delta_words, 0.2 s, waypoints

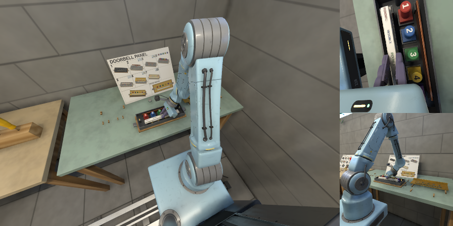R -48 555 421, -59 77 -24, -38 0 93, 15. Base. Camera 615, 0 79 61, 100 0 0

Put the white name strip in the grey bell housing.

R left 4 down 1 near 1 close 7 B500500500
